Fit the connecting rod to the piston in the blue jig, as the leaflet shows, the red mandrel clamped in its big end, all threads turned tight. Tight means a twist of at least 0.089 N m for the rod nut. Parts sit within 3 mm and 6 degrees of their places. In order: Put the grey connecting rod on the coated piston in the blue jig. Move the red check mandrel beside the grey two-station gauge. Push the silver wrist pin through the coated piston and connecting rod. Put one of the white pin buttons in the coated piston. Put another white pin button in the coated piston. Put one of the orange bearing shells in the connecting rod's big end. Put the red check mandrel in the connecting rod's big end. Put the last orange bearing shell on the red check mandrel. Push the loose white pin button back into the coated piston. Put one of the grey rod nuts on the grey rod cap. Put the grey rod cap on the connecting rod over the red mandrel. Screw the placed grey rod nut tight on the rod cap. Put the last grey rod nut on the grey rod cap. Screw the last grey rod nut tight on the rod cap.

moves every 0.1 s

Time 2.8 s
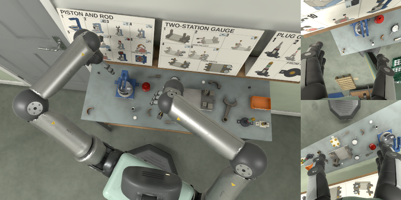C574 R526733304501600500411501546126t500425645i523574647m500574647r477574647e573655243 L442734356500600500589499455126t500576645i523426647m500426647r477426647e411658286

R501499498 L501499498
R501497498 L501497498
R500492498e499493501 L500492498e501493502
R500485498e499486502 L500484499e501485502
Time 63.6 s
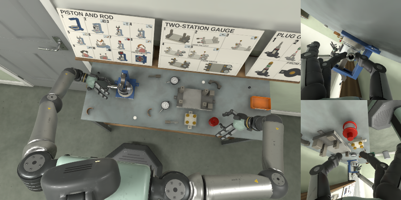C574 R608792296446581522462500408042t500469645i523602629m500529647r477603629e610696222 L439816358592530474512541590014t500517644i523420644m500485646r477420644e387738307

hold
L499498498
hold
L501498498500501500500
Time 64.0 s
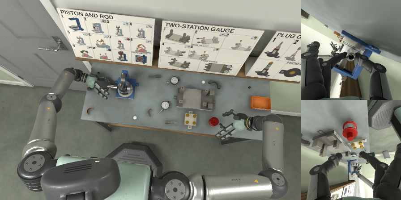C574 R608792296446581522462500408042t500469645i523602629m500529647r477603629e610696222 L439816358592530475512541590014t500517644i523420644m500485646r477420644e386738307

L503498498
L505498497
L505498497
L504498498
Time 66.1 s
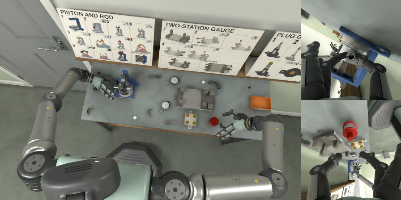C574 R608792296446581522462500408042t500469645i523602629m500529647r477603629e610696222 L449815357592530474512541590014t500517644i523420644m500485646r477420644e387737308

hold
L501498498
hold
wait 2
Lt500487495m500520492
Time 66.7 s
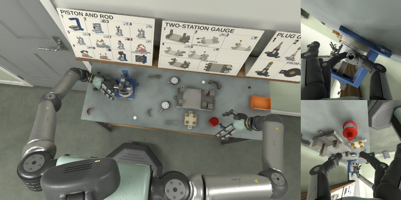C574 R608792296446581522462500408042t500469645i523602629m500529647r477603629e610696222 L450815356592530474512541590014t500517644i523420644m500485646r477420644e386736308

L500499498t500499500m500501500
Lt500501500m500499500
hold
Lt500501499m500500499
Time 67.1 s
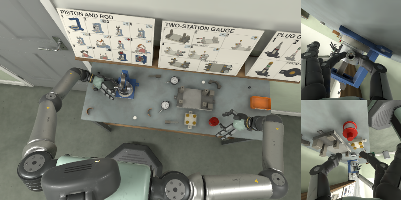C574 R608792296446581522462500408042t500469645i523602629m500529647r477603629e610696222 L450815356592530474512541590018t500519645i523420644m500483647r477420644e387737308

hold
Lt500505500i500499499m500496500r500499499
Lt500509500i500488493m500490500r500488493
Lt500509500i500486492m500491500r500486492
Lt500505500i500485491m500494500r500485491
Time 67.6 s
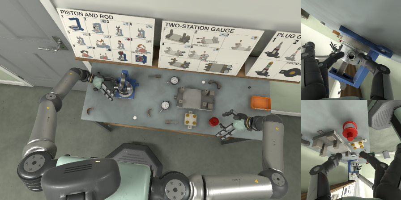C574 R608792296446581522462500408042t500469645i523602629m500529647r477603629e610696222 L450815356592530474512541590034t500527644i523408638m500475646r477408638e387737308

Li500490492r500490492
Lt500500501
hold
Li500495496r500495496
hold
Li500496497r500496497
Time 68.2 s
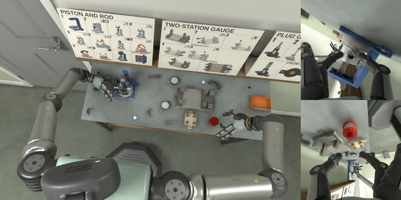C574 R608792296446581522462500408042t500469645i523602629m500529647r477603629e610696222 L450815356592530474512541590036t500528645i523402634m500474646r477402634e387737308

L495499499i500496496r500496496
L488499500i500497497r500497497
L483497497i500496497r500496497
L482494490
